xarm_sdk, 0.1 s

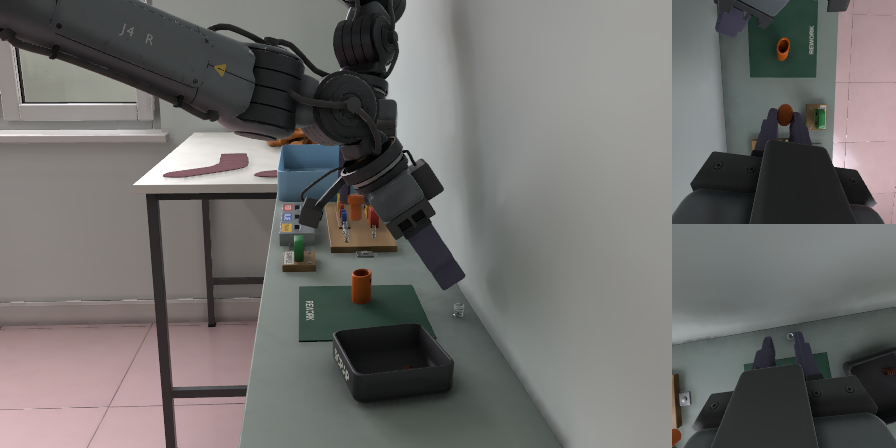R 502 -126 873, 57 0 -82, 0 -100 0, 30. L 419 35 919, -7 -40 -92, -98 18 0, 20. Base. Camera 348 -783 1110, 5 96 -27, 100 -5 0
right.set_servo_cartesian([501.9, -126.4, 873.4, -179.9, -34.6, 0.0])
right.set_gripper_position(271)
left.set_servo_cartesian([419.3, 34.7, 919.1, -179.9, -23.7, -100.5])
left.set_gripper_position(184)
base.move(0.0, 0.0, 0.0)

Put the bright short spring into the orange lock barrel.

right.set_servo_cartesian([502.9, -126.4, 871.4, -180.0, -34.6, 0.1])
left.set_servo_cartesian([419.5, 34.7, 919.1, -179.9, -23.7, -100.5])
left.set_gripper_position(4)
base.move(0.0, 0.1, 0.0)
